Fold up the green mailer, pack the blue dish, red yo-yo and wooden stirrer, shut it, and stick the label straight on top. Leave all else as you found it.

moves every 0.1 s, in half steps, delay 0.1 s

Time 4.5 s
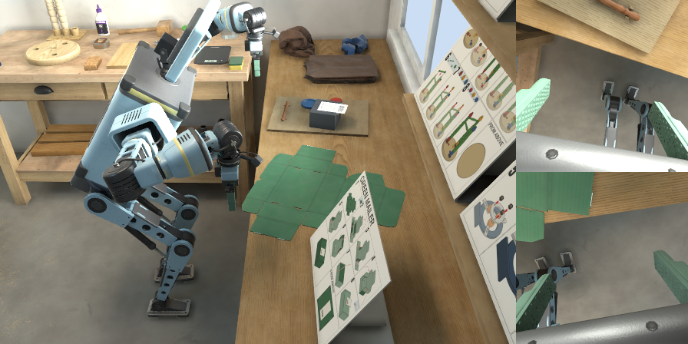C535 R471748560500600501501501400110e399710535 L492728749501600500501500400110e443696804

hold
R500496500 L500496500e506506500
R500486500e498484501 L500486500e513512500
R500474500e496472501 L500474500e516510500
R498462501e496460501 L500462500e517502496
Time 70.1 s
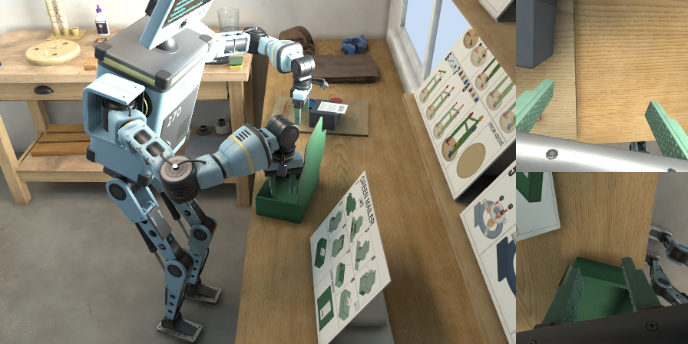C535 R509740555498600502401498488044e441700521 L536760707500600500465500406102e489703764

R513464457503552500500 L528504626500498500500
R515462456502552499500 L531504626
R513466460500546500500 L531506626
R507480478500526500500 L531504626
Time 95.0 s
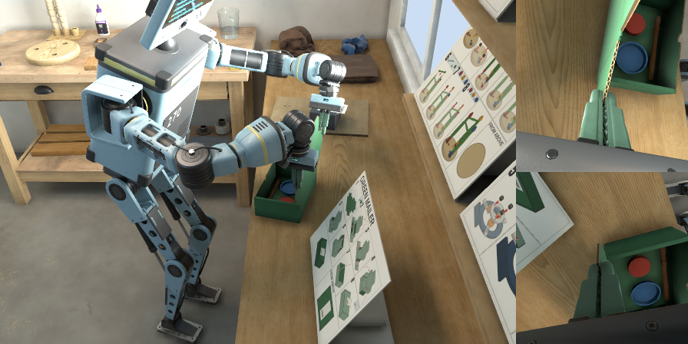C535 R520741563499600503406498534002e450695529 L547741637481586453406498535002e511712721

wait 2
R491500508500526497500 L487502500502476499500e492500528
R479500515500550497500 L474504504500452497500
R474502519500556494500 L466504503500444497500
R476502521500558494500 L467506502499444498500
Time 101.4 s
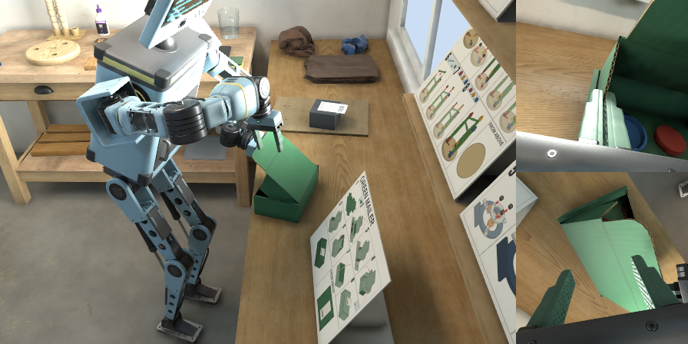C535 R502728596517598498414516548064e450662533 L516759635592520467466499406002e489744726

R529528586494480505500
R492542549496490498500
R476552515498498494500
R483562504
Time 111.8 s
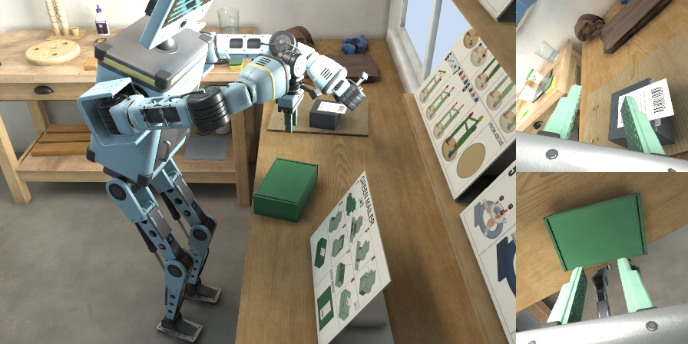C535 R517713601500600500464500407036e461664548 L570731709491528596552583481045e516683693

hold
hold
R501510502e504514499 L500508500
R502528499500500503500e513548494 L500528500501500502500e508518501
R502546499e521578487 L500548500e514530504
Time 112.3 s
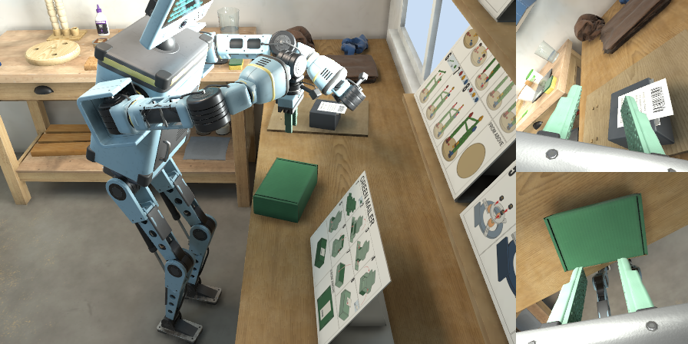C535 R517713601500600500464500407036e461665547 L570731709491528596552583481045e516683693

R502554499e521586487 L500554500500500503500e516534507
R500548500e517576489 L501544502e514530507
R498540501e513566491 L498538501e512528505
R498534501e513560494 L498532501500500497500e511524507
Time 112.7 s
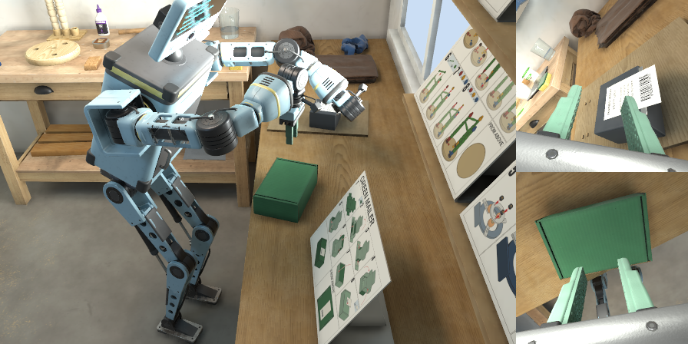C535 R518723600498600500464500407036e465682545 L570742709491527596551584481045e520690694

R500526500499500498500e510554497 L500526500e508520506
R500516500e509542498 L500514500e507512505
R500502500e507524502 L500500500499498498500
hold
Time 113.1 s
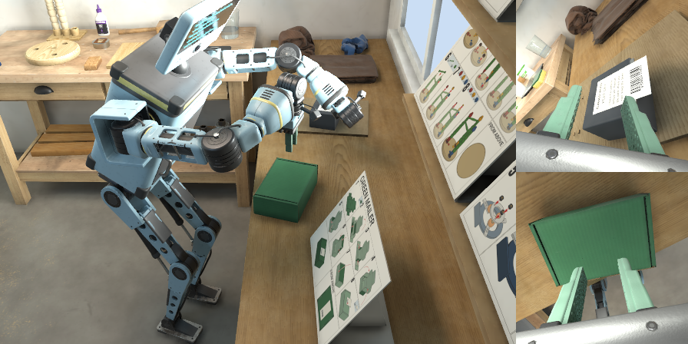C535 R518731601499600500464500407036e468694544 L570749709491528596552583481045e522695696

R500496500
R500504500500500500500 L500506500
R500504500
L504516502
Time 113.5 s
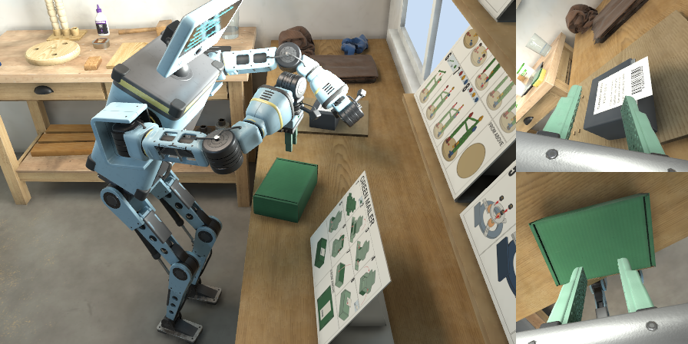C535 R517730601500600500464500407036e468695544 L570748709491528595553583481045e522694696

L515552505500502500500e505552493
L524574513e505578493
L525564526e501570502
L521540534500502500500e500546513
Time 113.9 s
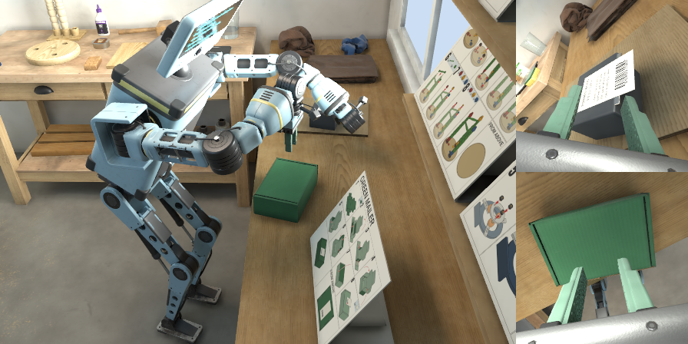C535 R517730601500600500464500407036e468695544 L573758711491528596552583481045e522704695

L515518542e502524527
L511502538500502500471e502508530
L507488520
L500484506
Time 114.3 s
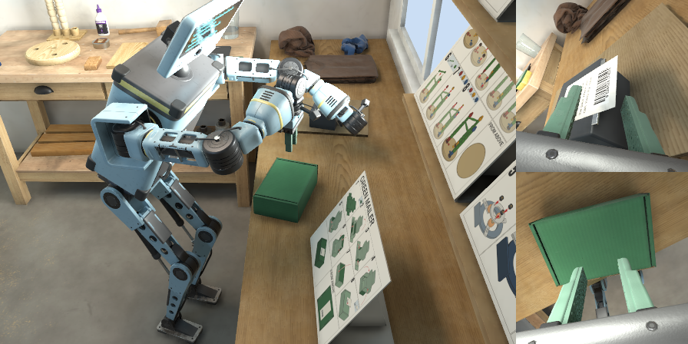C535 R517730601500600500464500407036e468695544 L577762719492528596552583481043e522711699

hold
hold
L500500500
L502500499500500500484
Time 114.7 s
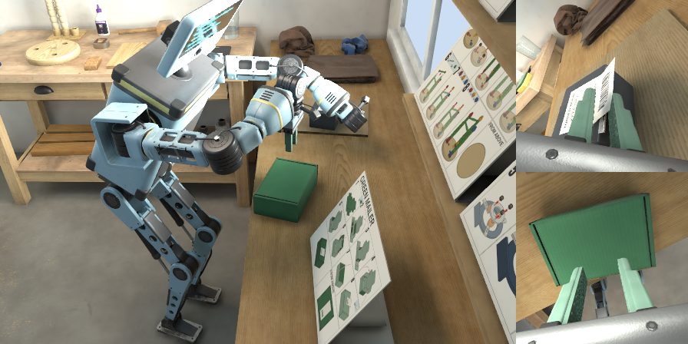C535 R517730601500600500464500407036e468695544 L577760720492528596552583480016e522709701

hold
hold
L500502500500500500500
hold
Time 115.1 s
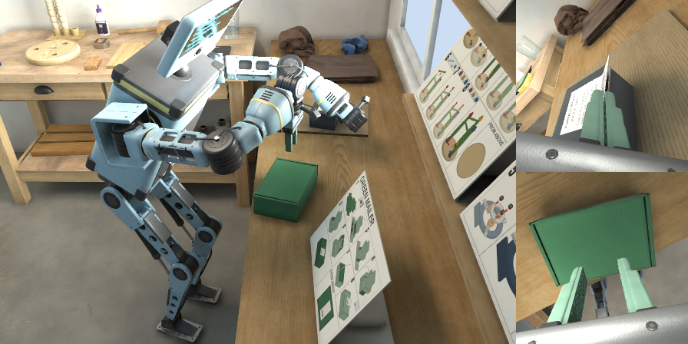C535 R517730601500600500464500407036e468695544 L577760720492528596552583480000e522709701

hold
L512466495
L524432488500502500500
L523422475499516498500
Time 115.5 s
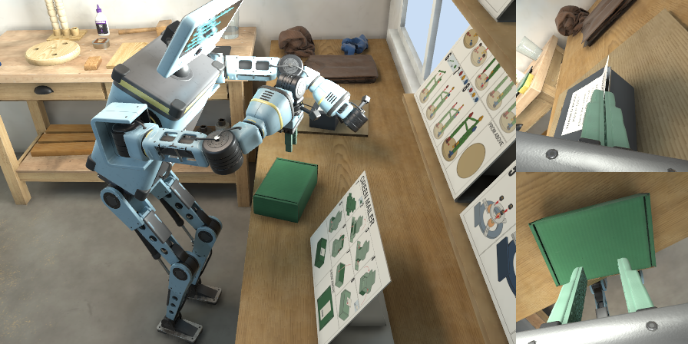C535 R517730601500600500464500407036e468695544 L577760720492527596552583481000e522708700

L513436460499530498500
L503454451497542497500e494426526
L495472444497550497500e492432528
L490480442497554497500e488440529
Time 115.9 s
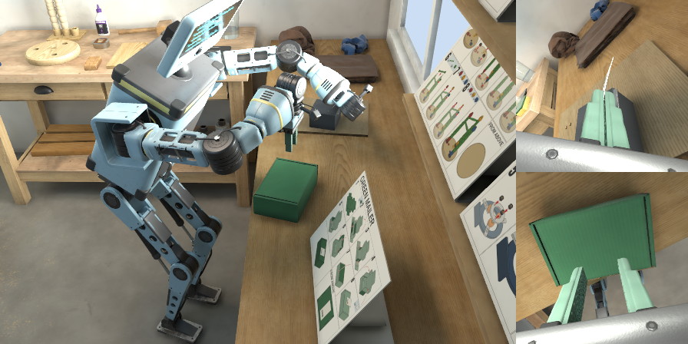C535 R517730601500600500464500407036e468695544 L581743711512529595548582469000e522694704

L489482438496554498500
L488488439496554498500
L487490438496554498500
L485490439496554498500
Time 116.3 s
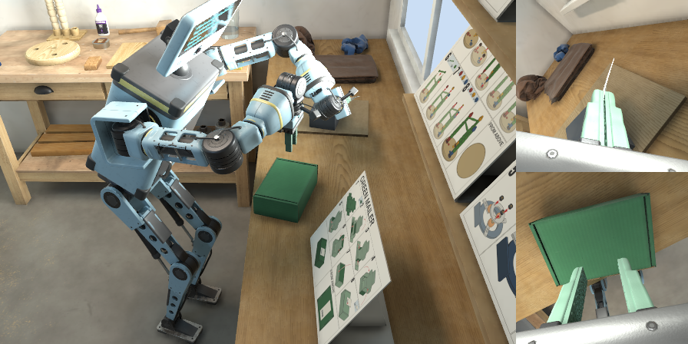C535 R517730601500600500464500407036e468695544 L579739698551530581532580450000e519682710

L484494438494556500500e490488537
L484498438494556500500e493508553
L481498437494556500500e494520558
L477498439496556501500e494532561
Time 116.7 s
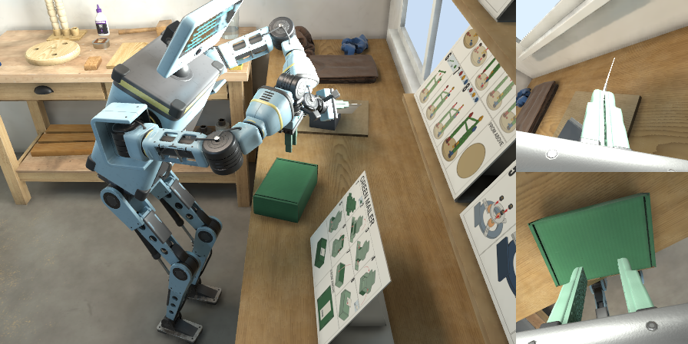C535 R517731601499600500464500407036e468696544 L576738685577532556512578439000e517680718

L472500437496556501500e492542565
L468498438494556500500e488538560
L461500439496556501500e484524553
L455500438496556501500e483528554
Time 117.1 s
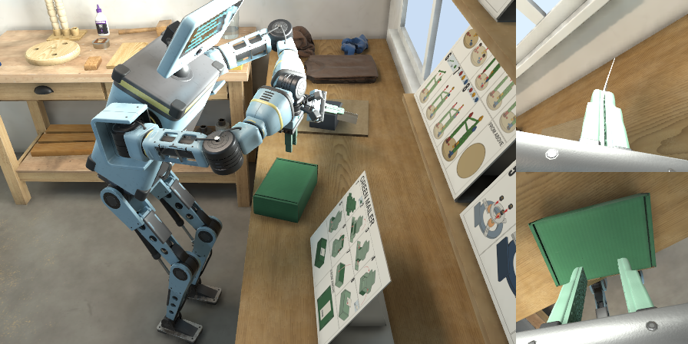C535 R517730601500600500464500407036e468695544 L571738671593533518485576437000e515687732

L452502438494556502500
L448504439495556504500
L441506440497556503500
L437504438497556503500
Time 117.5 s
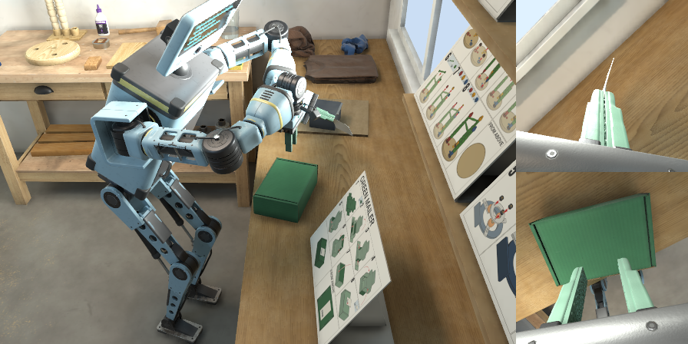C535 R517730601500600500464500407036e468695544 L561737657591534477459574446000e511691742

L434506438497556505500e484502524
L431506435497556505500e490498513
L430504431497556503500e498502504
L427506423498558501500e508498488
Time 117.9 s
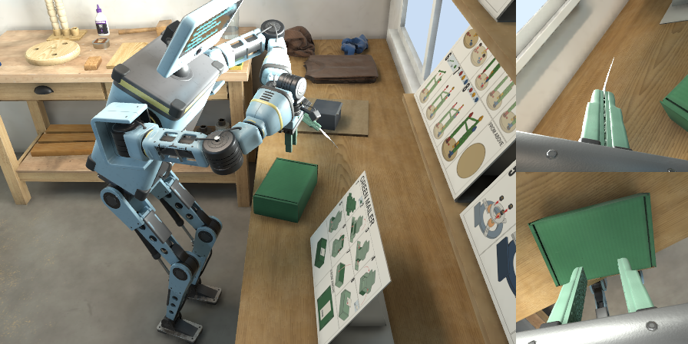C535 R517730601499600500464500407036e468695544 L544738641569535437437571470000e508692748

L424512420500558503500
L423510419500556503500
L419508417500556503500
L419510417500556503500
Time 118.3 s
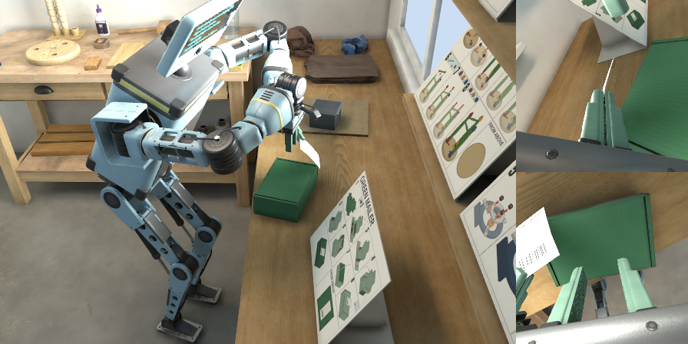C535 R517730601500600500464500407036e468695544 L530739626541535416430571496000e511692742

L424510420500554503500
L452508449500534503500
L483504483501512502500
L500500500500502500500
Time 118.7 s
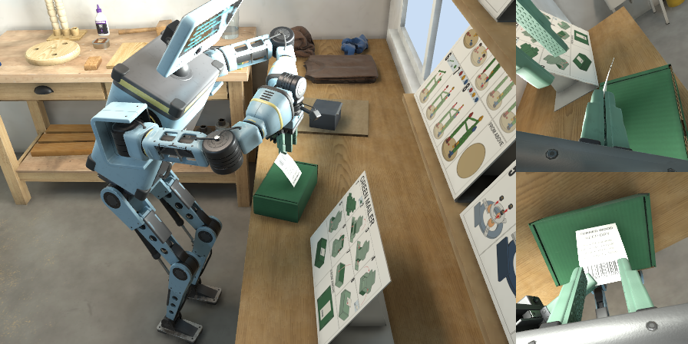C535 R517730600500600500464500407036e468695544 L512741608503536407433570525000e517694730

L503500500
hold
hold
hold
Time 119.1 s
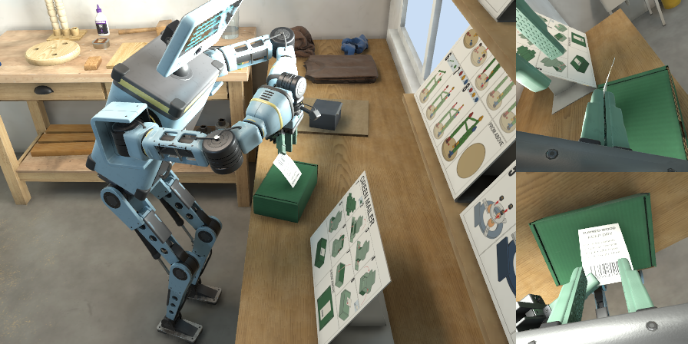C535 R517730601500600500464500407036e468695544 L512741608502536407433570525000e517694730

hold
L502500499
hold
hold
hold
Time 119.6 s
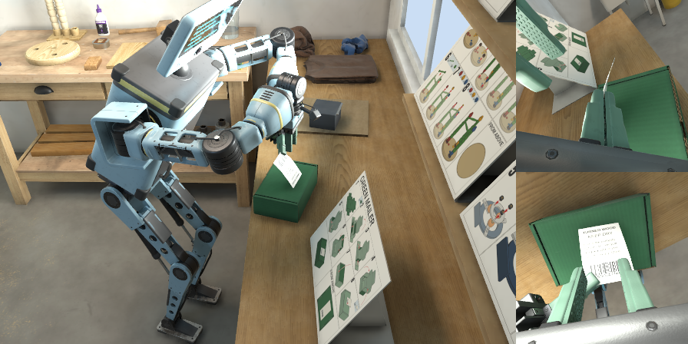C535 R517730601500600500464500407036e468695544 L513741607502536407433570525000e517694730

R506530498e496504493 L500532497
R512562492e497514490 L500560497
R515576490e498526491 L496562501
R515572493502498499500 L488548505
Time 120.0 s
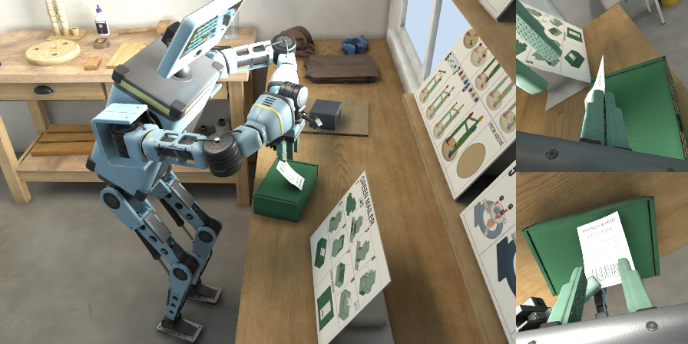C535 R518737600499600500464499407036e468697543 L512748607502536407433570526000e518700729

R512574492 L480542507
R512576492 L478536508
R509580495 L478530508
R503584497499500498500 L479524510
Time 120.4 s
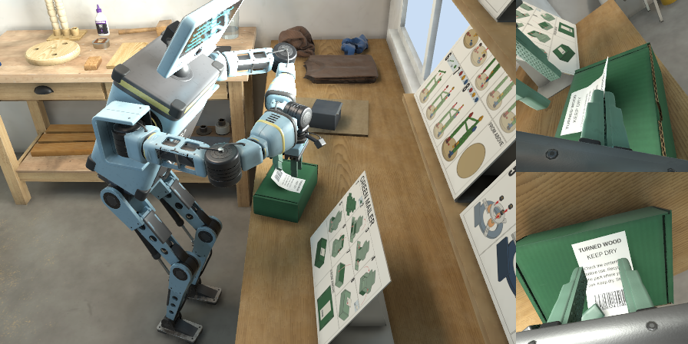C535 R522756598500600500465500406036e467705542 L508758608502536407433570525000e518710730

R500564500 L487514506e498510501
R498538501 L494504502e500500500
R500518500 Le500498497
hold
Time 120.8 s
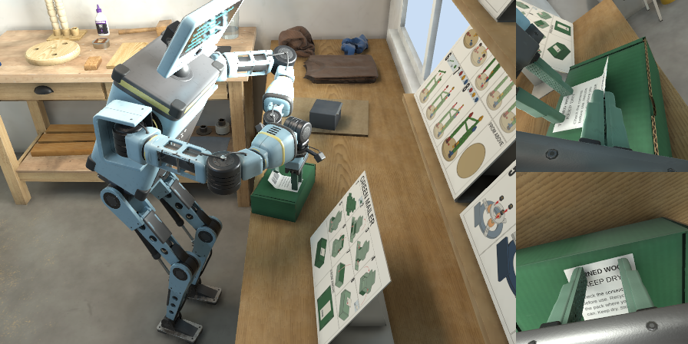C535 R522767598501600500465500406036e467711542 L506761609502536407433570525000e517713731

hold
hold
L499500498498500501514
hold
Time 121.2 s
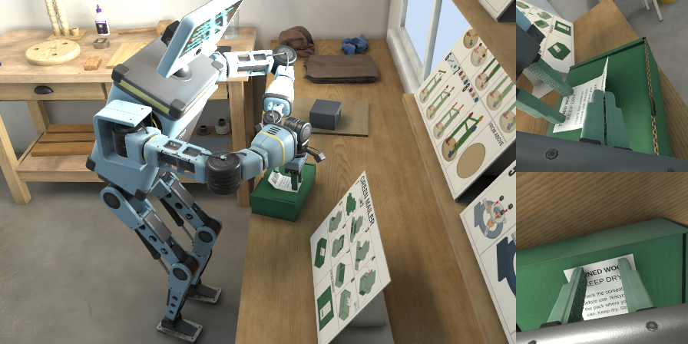C535 R522767598501600500465500406036e467711542 L506761609502536407433570525000e517713731

hold
hold
L498500501
L476496512
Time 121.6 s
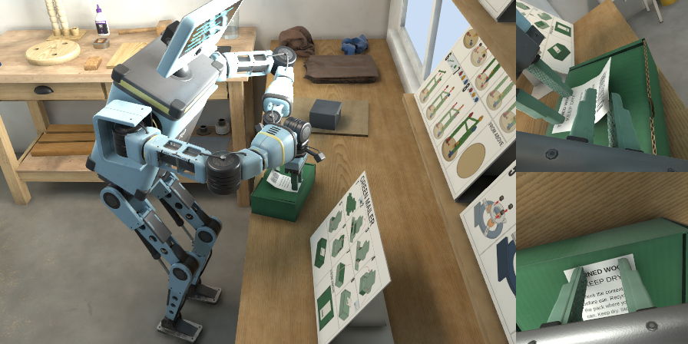C535 R522767598501600500465500406036e467711542 L506761609502535406433570525014e517713731

L451492523
L436480542
R497506500 L432472553
R485494505 L456480538e490480525
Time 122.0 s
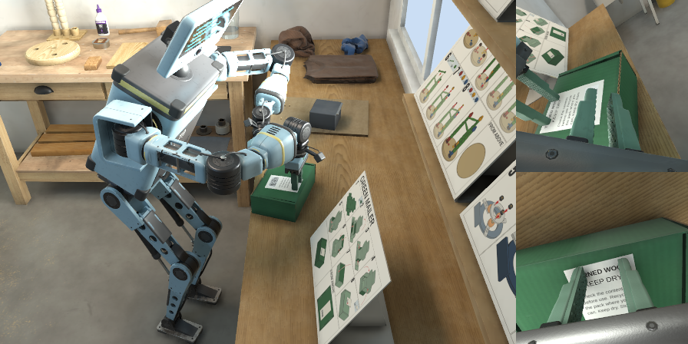C535 R522767598501600500465500406036e467711542 L494758616502535406433570525014e515713735

R471482512 Le500484506
R458484515 L499500498
R452500517
R469516513
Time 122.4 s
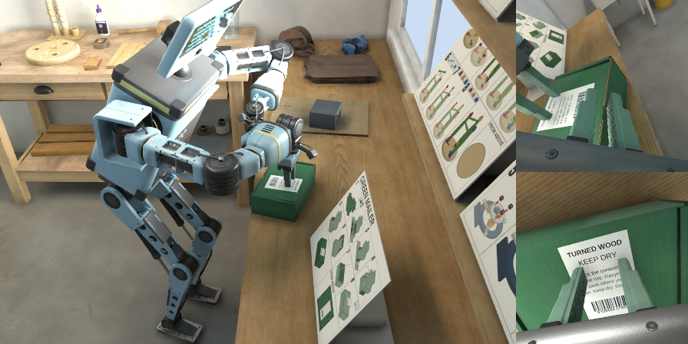C535 R516765600501600500465500406036e466711540 L490756619502535406433570525014e514710738

R491524505
R500516500
hold
hold
R488494505
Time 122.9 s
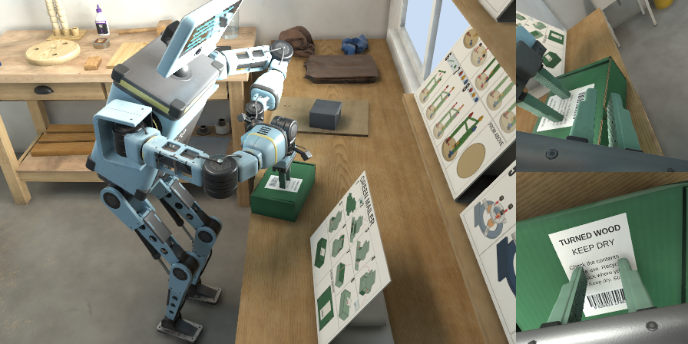C535 R512767602501600500465500406036e465712539 L490756619502535406433570525014e514710738

R474482509
R460486515
R456500519
R471518512
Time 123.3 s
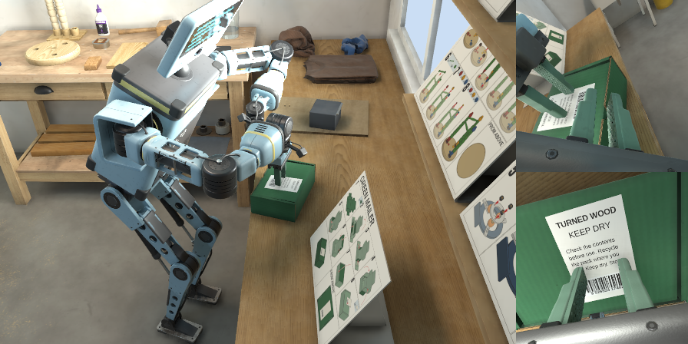C535 R508765603501600500465500406036e464711538 L490756619502535406433570525014e514710738

R490526503
R500518500
hold
hold
